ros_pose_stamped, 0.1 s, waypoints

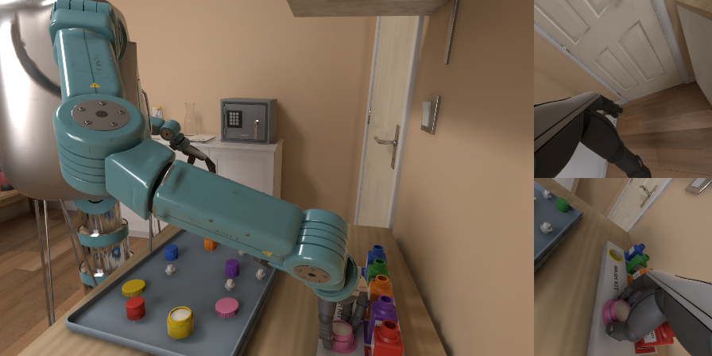R 381 -579 46, 0 0 -100, 91 41 0, 41, tips 15 18 124, 21 75 125, 4 74 125. L 336 368 44, 0 0 -100, -100 0 0, 96, tips 15 12 123, 21 -106 124, 4 -106 125. Base. Camera 111 -915 419, 37 89 -28, 93 -38 2
right_pose: {position: {x: 0.3814, y: -0.5785, z: 0.0459}, orientation: {x: -0.542, y: -0.841, z: -0.001, w: 0.000}}
right_gripper: {position: 0.0412}
right_thumb: {thumb_x: 0.0153, thumb_y: 0.0182, thumb_z: 0.1244}
right_index: {index_x: 0.0208, index_y: 0.0745, index_z: 0.1253}
right_middle: {middle_x: 0.0037, middle_y: 0.0742, middle_z: 0.1249}
left_pose: {position: {x: 0.3356, y: 0.3684, z: 0.0436}, orientation: {x: -0.707, y: 0.707, z: 0.000, w: 0.000}}
left_gripper: {position: 0.0960}
left_thumb: {thumb_x: 0.0152, thumb_y: 0.0119, thumb_z: 0.1231}
left_index: {index_x: 0.0212, index_y: -0.1056, index_z: 0.1242}
left_middle: {middle_x: 0.0041, middle_y: -0.1062, middle_z: 0.1253}
base: {forward: 0.0000, left: 0.0000, turn_left: 0.000}

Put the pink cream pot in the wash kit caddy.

right_pose: {position: {x: 0.3814, y: -0.5785, z: 0.0759}, orientation: {x: -0.538, y: -0.843, z: 0.003, w: -0.001}}
right_gripper: {position: 0.0594}
right_thumb: {thumb_x: 0.0153, thumb_y: 0.0087, thumb_z: 0.1244}
right_index: {index_x: 0.0208, index_y: 0.0841, index_z: 0.1253}
right_middle: {middle_x: 0.0037, middle_y: 0.0852, middle_z: 0.1250}
left_pose: {position: {x: 0.3352, y: 0.3683, z: 0.0437}, orientation: {x: -0.707, y: 0.707, z: 0.000, w: 0.000}}
base: {forward: 0.0002, left: -0.0002, turn_left: 0.000}
